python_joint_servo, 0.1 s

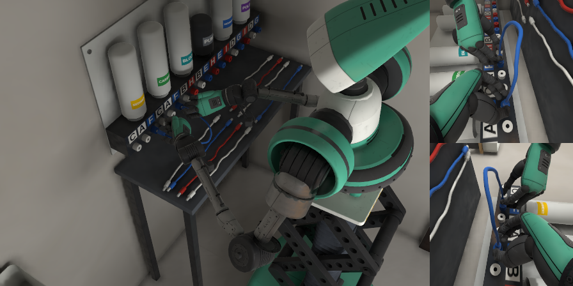R joints 19 21 -34 110 18 -38 -50, 555 -24 131, 83 -6 -55, 20 96 20, 19, tips 15 30 124, 24 64 125, 6 64 125, -10 40 66, -21 39 59. L joints 11 27 -20 113 37 -37 -65, 555 113 132, 83 6 -56, -21 95 -21, 19, tips 15 -30 124, 24 -64 126, 6 -64 125, -10 -40 66, -21 -39 60. Torso joints 293. Base. Camera -209 905 1241, 40 -55 -73, -83 -56 -3
right.servo_j([0.329, 0.371, -0.588, 1.913, 0.312, -0.656, -0.865])
right.gripper.move(0.019)
right.move_thumb(0.015, 0.030, 0.124)
right.move_index(0.024, 0.064, 0.125)
right.move_middle(0.006, 0.064, 0.125)
right.move_ring(-0.010, 0.040, 0.066)
right.move_little(-0.021, 0.039, 0.059)
left.servo_j([0.200, 0.479, -0.349, 1.972, 0.649, -0.647, -1.142])
left.gripper.move(0.019)
left.move_thumb(0.015, -0.030, 0.124)
left.move_index(0.024, -0.064, 0.126)
left.move_middle(0.006, -0.064, 0.125)
left.move_ring(-0.010, -0.040, 0.066)
left.move_little(-0.021, -0.039, 0.060)
torso.move(0.293)
base.move(0.000, 0.000, 0.000)

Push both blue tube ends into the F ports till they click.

right.servo_j([0.330, 0.370, -0.587, 1.912, 0.313, -0.655, -0.866])
right.gripper.move(0.017)
right.move_thumb(0.015, 0.033, 0.124)
right.move_index(0.024, 0.062, 0.125)
right.move_middle(0.006, 0.061, 0.125)
right.move_ring(-0.010, 0.040, 0.065)
right.move_little(-0.021, 0.039, 0.058)
left.servo_j([0.196, 0.474, -0.347, 1.974, 0.641, -0.650, -1.138])
left.gripper.move(0.017)
left.move_thumb(0.015, -0.033, 0.124)
left.move_index(0.024, -0.061, 0.126)
left.move_middle(0.006, -0.061, 0.125)
left.move_little(-0.022, -0.039, 0.060)
